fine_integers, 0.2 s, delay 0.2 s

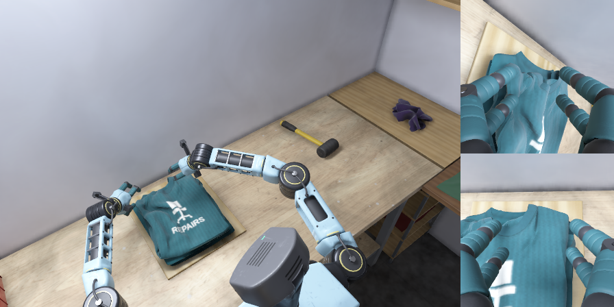R 727 -87 1068, 63 12 -77, 6 -99 -11, 73, tips 19 -47 132, 19 43 132, -19 43 132, -19 -43 132. L 751 126 1039, 58 -53 -62, 22 -63 74, 46, tips 18 31 131, 19 -31 131, -19 -31 131, -19 31 131. Base. Camera -151 232 2049, 61 -37 -71, -56 -83 -5
72720,-8678,106804,-28474,-339,-10114,7346,1857,-4660,13226,1857,4306,13238,-1857,4299,13232,-1857,-4315,13243,75147,12576,103866,22421,5809,6145,4588,1839,3121,13124,1857,-3087,13084,-1857,-3053,13081,-1857,3082,13095,0,0,0

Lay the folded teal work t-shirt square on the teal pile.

74659,-9903,105164,-28057,-198,-10835,7402,1857,-4588,13115,1857,4451,13140,-1857,4419,13132,-1857,-4460,13145,76057,12129,103313,24306,4057,8242,5088,1839,3339,13124,1857,-3268,13084,-1857,-3303,13080,-1857,3263,13096,-2,2,-4
